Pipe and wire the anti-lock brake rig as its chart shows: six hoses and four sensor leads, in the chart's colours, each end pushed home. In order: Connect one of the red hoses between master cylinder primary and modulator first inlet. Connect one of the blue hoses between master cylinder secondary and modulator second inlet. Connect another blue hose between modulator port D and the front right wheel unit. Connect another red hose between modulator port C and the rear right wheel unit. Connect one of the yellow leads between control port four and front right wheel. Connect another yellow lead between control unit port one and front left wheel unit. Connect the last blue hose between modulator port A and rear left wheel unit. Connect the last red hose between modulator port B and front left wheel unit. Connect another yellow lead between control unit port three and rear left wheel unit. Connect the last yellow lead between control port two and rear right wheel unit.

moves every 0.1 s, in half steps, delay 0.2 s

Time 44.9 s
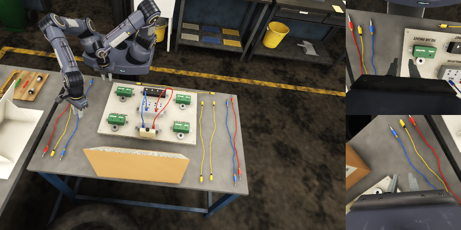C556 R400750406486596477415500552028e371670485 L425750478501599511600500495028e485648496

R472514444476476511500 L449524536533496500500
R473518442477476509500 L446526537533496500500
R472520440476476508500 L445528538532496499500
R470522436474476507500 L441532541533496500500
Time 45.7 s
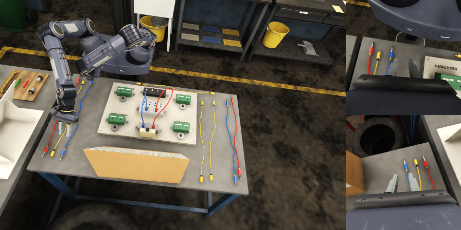C556 R387761378488579440402500519028e368681480 L400763493500581558600499501028e464672474

R481542459485486502500 L461536527521498501500
R488538474490492501500 L475530517513498501500
R497530486494496498500 L486522510
R500522496 L495514504
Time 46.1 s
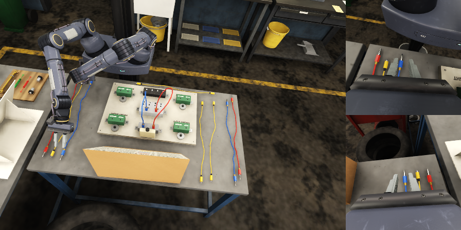C556 R383770368494572431400500508028e366691476 L391771499499571570600500502028e457686469

R500510500 L501506503500500500500
R501504503499500502500 L502502501
hold
hold
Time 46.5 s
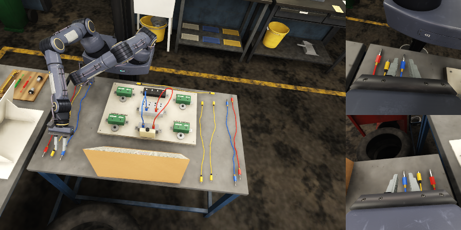C556 R383773367495571430400500508028e367693475 L391773499498571571600500503028e456688468

hold
hold
R502516504 L501518503
R501534506 L501536503501500503500
R501540506 L501540503
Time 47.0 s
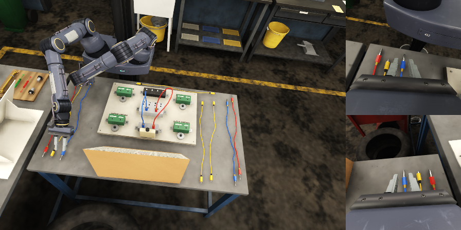C556 R383774367494571429400500508028e367693475 L391774499498571571600500503028e456688468

R501532506 L502534501
R502524504 L502526504
R501514503 L502516504
R501510503 L501510503
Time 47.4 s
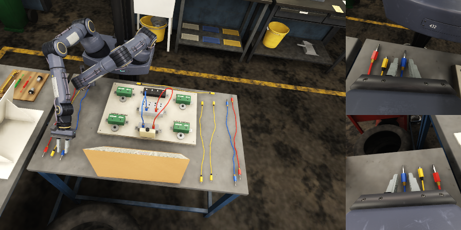C556 R383782368494571429400500508028e369698473 L391783499497570571600501503028e454694467

L500504500
hold
hold
R501500503501500498472 L500502500498500499471
hold
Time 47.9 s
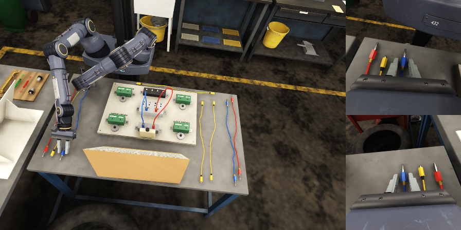C556 R383784368494571429400500508028e369699473 L391784500498570571600501503029e453695467

R501500503500500500500
hold
hold
L501502503
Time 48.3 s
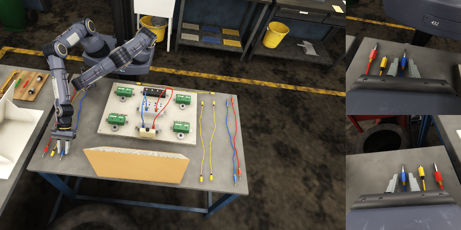C556 R382784368495571430400500508020e368699473 L391784499498570571600500503015e453695467

R503500502 L501502503499500502500
hold
hold
R508482510503502499500 L512484500497504501500
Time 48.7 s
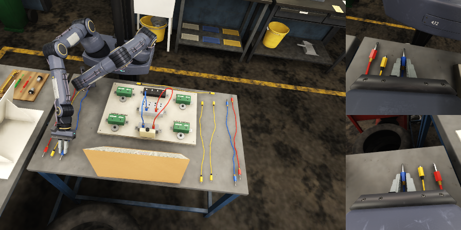C556 R382784368495571430400500508014e369699473 L391784499498570571600500503014e453694467

R511464519507506500500 L525466495494508501500
R517448532513512499500 L544452490490514501500
R528444546518516497500 L562448485486520500500
R536444556521520497500 L576448477483524501500e548438514
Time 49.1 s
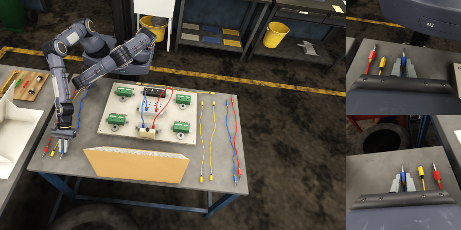C556 R384779371493573433401500511014e369693475 L394779498500572569600501498014e457687468

R538444562524522496500 L585446474480526502500e556436519
R540446564526524493500 L587448472479528503500
R542448565527526491500 L588450473479528503500
R540452564527526491500 L584454473478526505500
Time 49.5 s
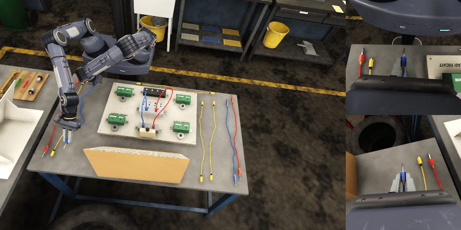C556 R390769381487582444403500524014e371684478 L408769494509580559599501483014e466676471

R541454562525526490500 L581456473480526506500
R541456559524526489500 L578458474481526507500
R542458557525526487500 L577460473480526509500
R540460556523526486500e509496501 L574462474479524510500
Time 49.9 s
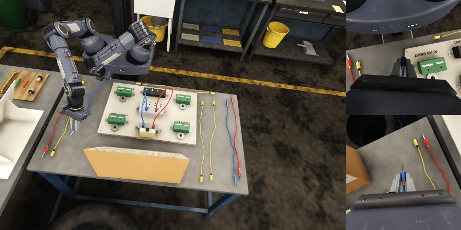C556 R400757396484593466410501544014e375676482 L429758487516590541592501461014e483659483

R539462554523526486500 L571464474479522510500
R538464553521526485500 L568466475479522510500
R540466552521526482500 L564468474481522511500e563472564
R540468549519526481500 L563468476482520513500
